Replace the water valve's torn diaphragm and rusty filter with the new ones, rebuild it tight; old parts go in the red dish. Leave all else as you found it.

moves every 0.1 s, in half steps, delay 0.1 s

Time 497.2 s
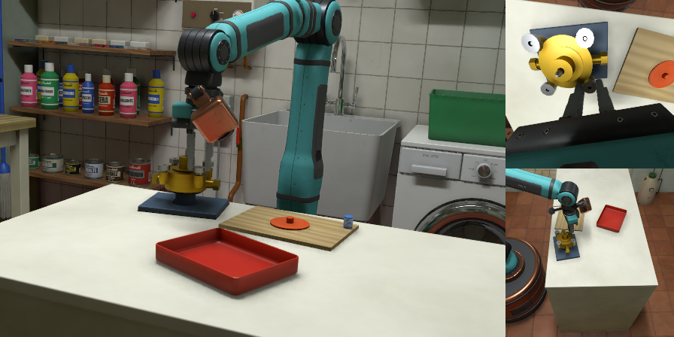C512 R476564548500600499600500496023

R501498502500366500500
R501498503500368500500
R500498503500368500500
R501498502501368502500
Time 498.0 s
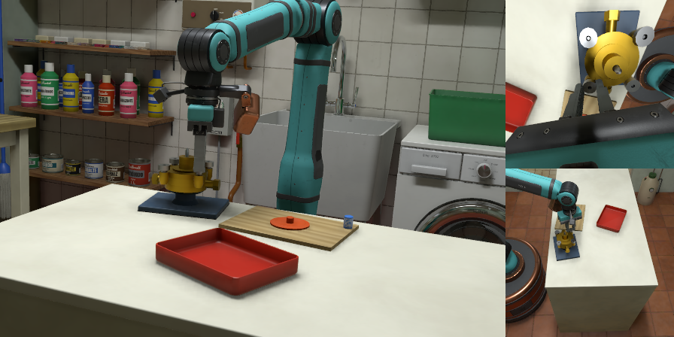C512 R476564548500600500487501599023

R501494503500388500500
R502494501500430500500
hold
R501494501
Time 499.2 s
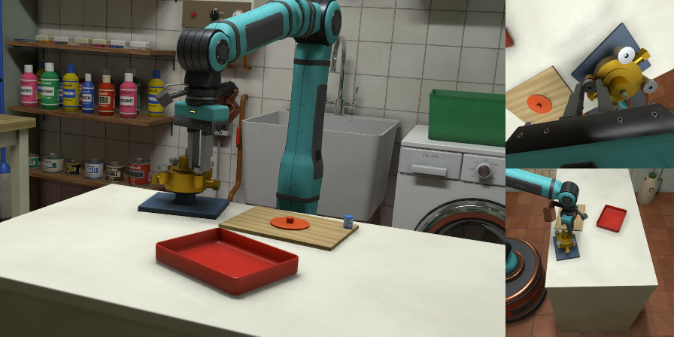C512 R476564548501600500426500567023

R501496501500622500500
R502498501500630500500
R499500502500632500500
R500498502500632500500
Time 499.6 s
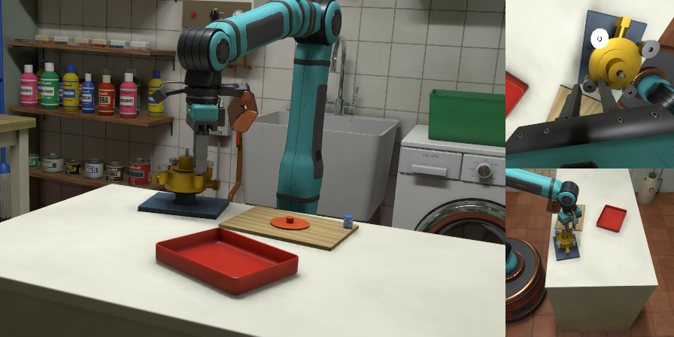C512 R476563548500600500487500599031

R500498502500632500500
R502498502500632500500
R501500502500632500500
R501500502500632500500
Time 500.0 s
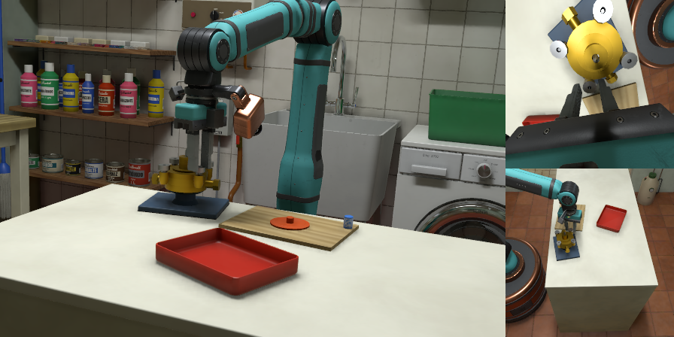C512 R476563548500600500563500577031

R501500501499632501500
R502498501499632502500
R501498503499632502500
R500498502500632500500
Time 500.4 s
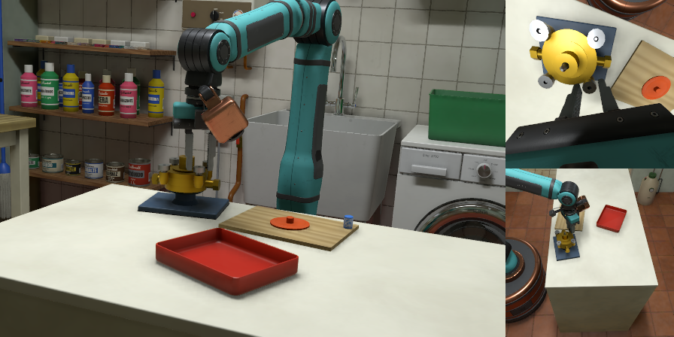C512 R476564548500600500600500507031

R500498502500632500500
R500498502500634500500
R501498502498634501500
R501498502498632501500
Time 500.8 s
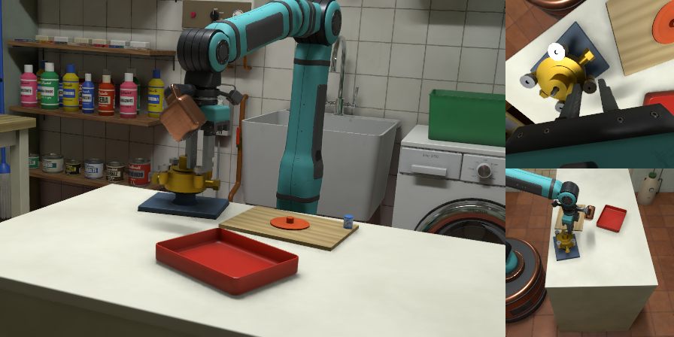C512 R476564548500600500580500440031

R502498501499632502500
R502498501502632501500
R502498501502632501500
R500498500500632500500
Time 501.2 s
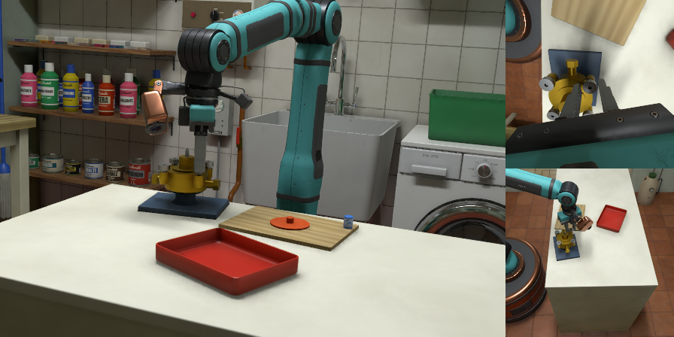C512 R476564548500600500510500401031

R500498502500632500500
R501496502500632500500
R501498502500632500500
R501498502500632500500
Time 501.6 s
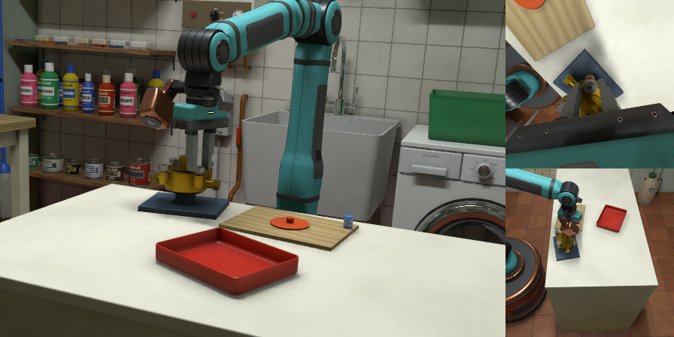C512 R476564548500600500427500431031

R502498501500632500500
R501498503500632500500
R500498502500616500500
R500498502500574500500
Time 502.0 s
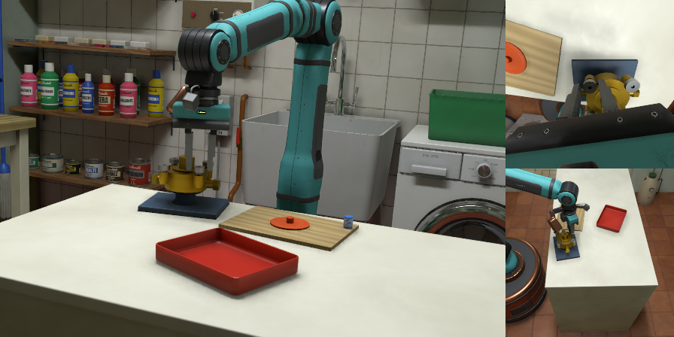C512 R476564548500600500400500505031

hold
hold
hold
R502498501502454499470
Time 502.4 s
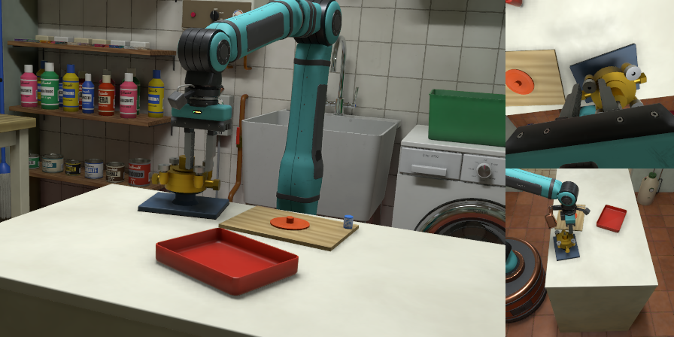C512 R476564548500600500404500528031

R502498501502410499500
R500498502500374500500
R500498500500368500500
R500498500500368500500
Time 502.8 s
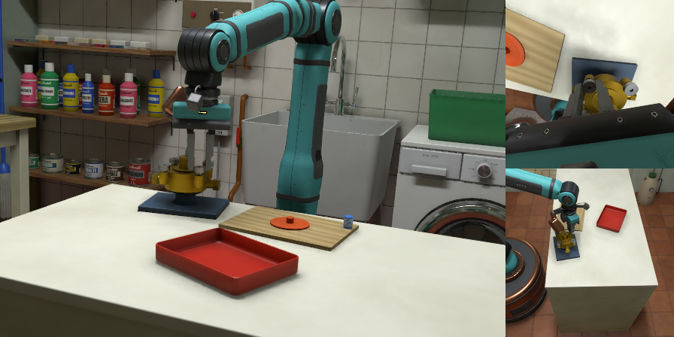C512 R476564548500600500403500475023

R502498501500368500500
R502498501498368499500
R501498501499366499500
R501498502500368500500
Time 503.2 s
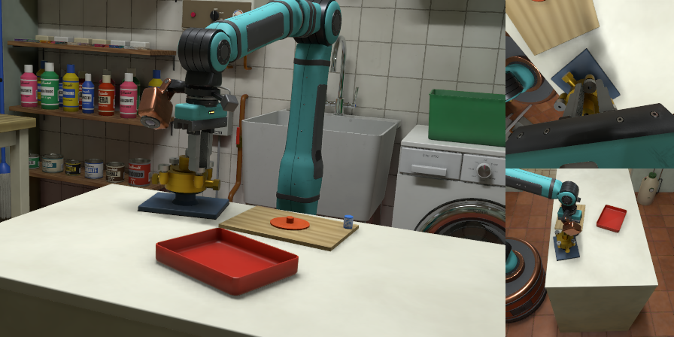C512 R476564548499600500451500413023

R501498502500368500500
R502498502500368500500
R502498502500368500500
R502498502500368500500
